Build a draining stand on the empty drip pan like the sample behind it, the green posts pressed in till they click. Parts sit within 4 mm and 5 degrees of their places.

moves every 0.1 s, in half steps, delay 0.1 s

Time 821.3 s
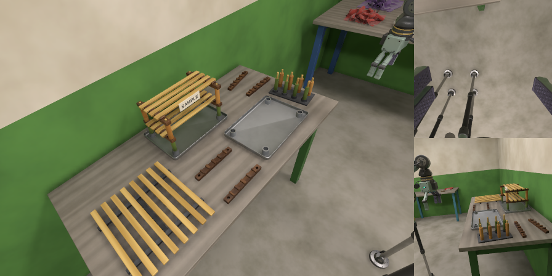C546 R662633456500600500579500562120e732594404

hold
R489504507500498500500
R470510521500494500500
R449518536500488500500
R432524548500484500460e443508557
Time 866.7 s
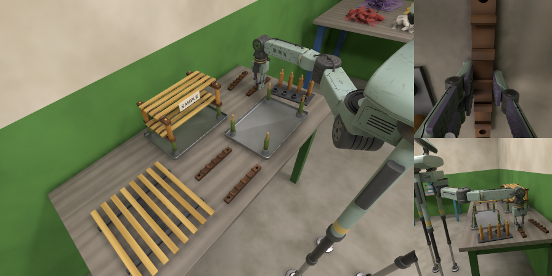C546 R555691534500600500428500569023e608630460

R502450498
R505424490500506500500
R508408481500514500500e522452496
R511400471500524500500e531444493
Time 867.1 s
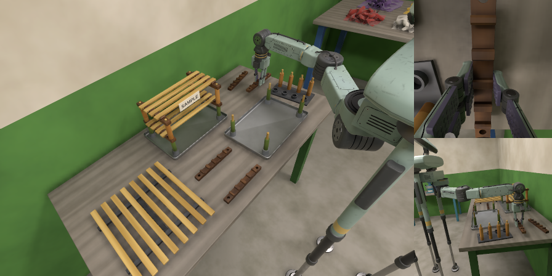C546 R555679532500600501430500571023e611622460

R513406461498530500500e535450489
R516422455498534502500e543462488
R516440451498538502500e545468486
R516462449498540500500
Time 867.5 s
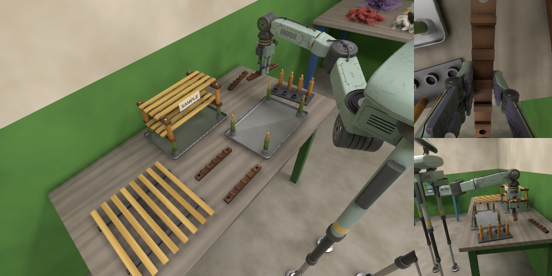C546 R558660523500600501448499586023e621613457

R516478449498538500500
R518488451498538500500
R518492449498540500500
R516494449498540500500
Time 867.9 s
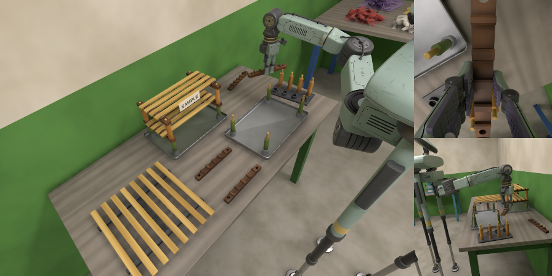C546 R562655514500600501472499596023e628611455

R516496449498538500500e540488481
R516496451498538500500
R516498451498538500500
R516498451498538502500
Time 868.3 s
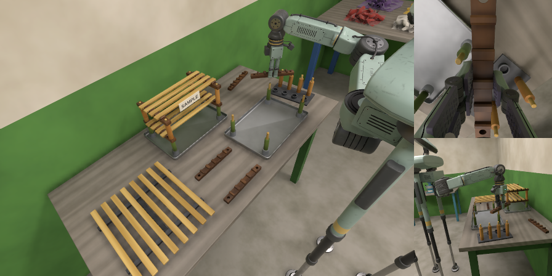C546 R566654501500600501505499600023e640609449

R516498451500538502500
R516498451500538500500e536490477
R518500449498538500500e532486477
R518500449498538500500e530486477
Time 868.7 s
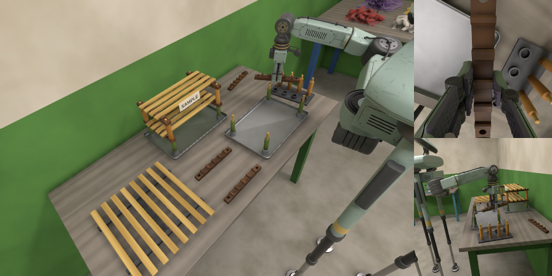C546 R569654490500600501533499594023e648607444

R516498451498538500500
R516498453498536500500
R514498459498532500500
R511500467498526500500
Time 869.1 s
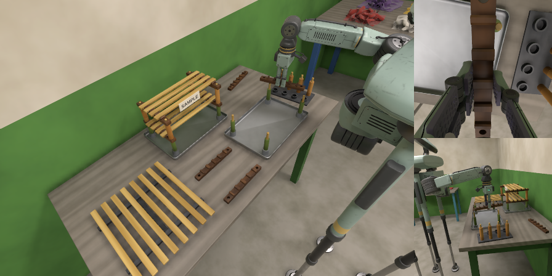C546 R573654480500600500558500581023e654605439

R508500477500518500500
R505500488500510500500
R502498496
hold
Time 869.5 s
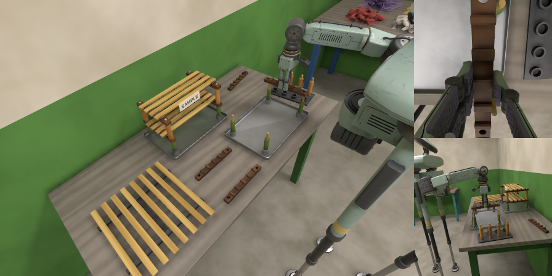C546 R575654476500600500567500574023e656605438

hold
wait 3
R509506511
R518512522e506504497
R518516522e506506497
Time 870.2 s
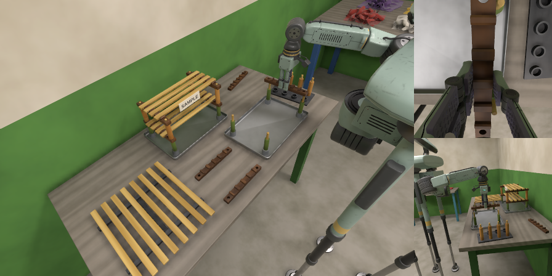C546 R576655477500600500567500574023e657606437

R513516515500498500500e504508498
R505516506
R502514502
R500514500
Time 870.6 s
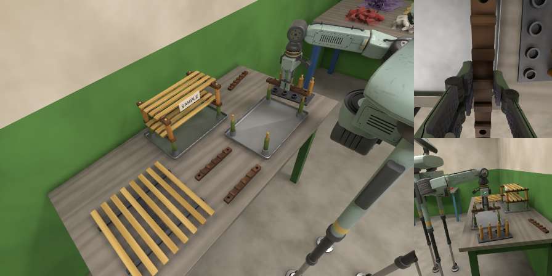C546 R578658480500600500567500574023e657607437

R500518500
R500530500
R500538500
R500536500
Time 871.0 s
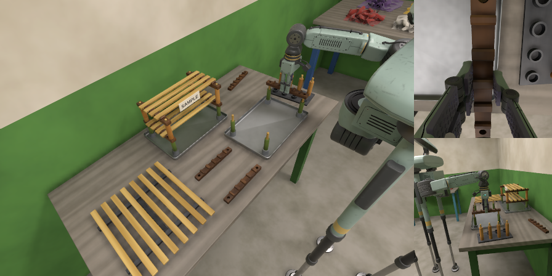C546 R578662480500600500567500574023e658610438

R500528500e502508500
R500514498
hold
R500504500
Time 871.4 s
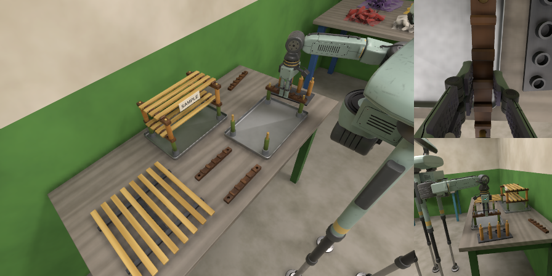C546 R578668480500600500567500574023e658612438

hold
R500504500500500500510
hold
hold
hold
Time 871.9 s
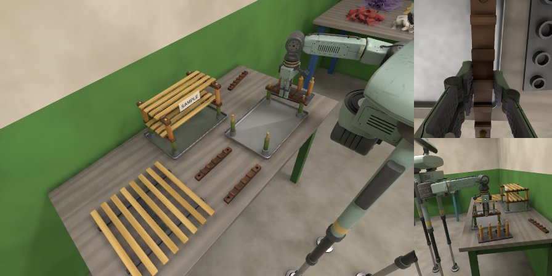C546 R578669480500600500567500574031e658612438

hold
hold
R500476500
R496454498500498500506
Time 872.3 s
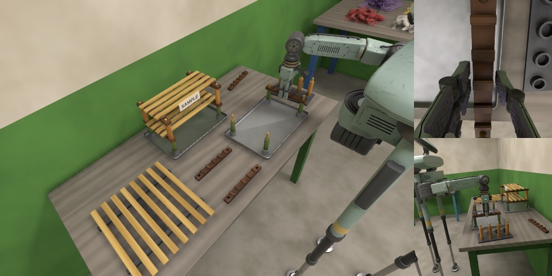C546 R578667480500600500567500574033e658611438

R480450480500490500500
R457458460500480500500e479474510
R439476444500470500500e468480519
R427490435500464500500e462490527
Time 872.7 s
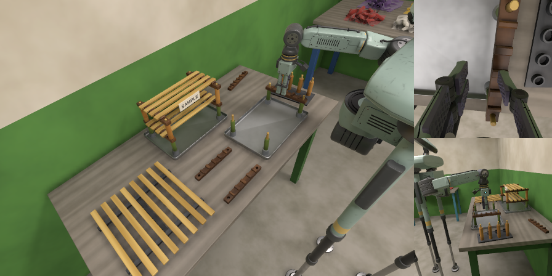C546 R572658474500600500558500581039e656607439

R424496431500462500500e455494530
R424496429500462500500e449494532
R424496429498464500500e441492533
R424496431498464500500
